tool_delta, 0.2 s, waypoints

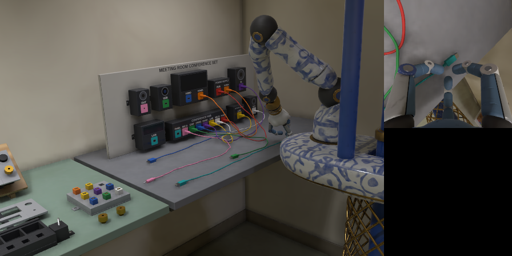R 401 488 1638, 40 81 42, 91 -29 -31, 19, tips 0 -17 132, 15 9 132, -15 9 133. Base. Camera 526, -1 26 97, 100 5 0

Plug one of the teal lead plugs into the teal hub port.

R500500501500500500501t500500500i500500500m500500500 B500500500
